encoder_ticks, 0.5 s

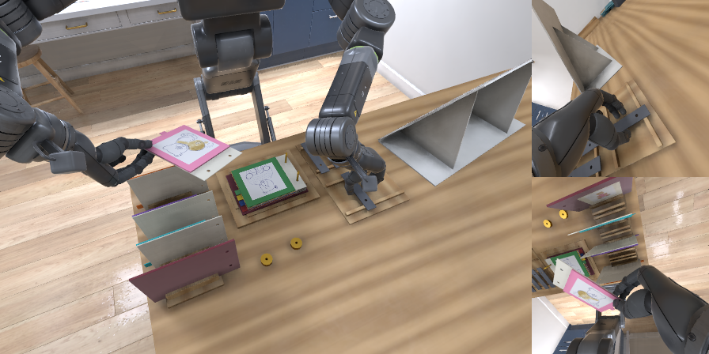R joints 81 46 -79 62 -67 104 -112, 468 -269 189, -61 71 -34, 22 -26 -94, 0, tips 15 40 124, 23 54 125, 6 54 124, -10 42 56, -22 42 51. L joints 70 5 -84 45 45 -106 136, 563 161 18, -1 2 -100, 10 -99 -2, 29, tips 15 -24 124, 24 -69 125, 6 -69 125, -10 -40 66, -21 -39 60. Torso joints 325. Base. Camera 870 -165 556, -59 18 -79, 30 96 0
2974,2577,1144,2753,1280,3226,770,0,15,40,124,23,54,125,6,54,124,-10,42,56,-22,42,51,2843,2104,1097,2562,2565,837,3591,29,15,-24,124,24,-69,125,6,-69,125,-10,-40,66,-21,-39,60,325,0,0,2048

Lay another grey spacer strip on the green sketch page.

2974,2577,1144,2753,1280,3227,770,0,18,65,113,21,41,120,5,44,119,-10,42,56,-22,42,51,2836,2102,1097,2555,2561,847,3592,22,15,-28,124,24,-65,125,6,-65,125,-10,-40,66,-20,-39,59,325,0,0,2048
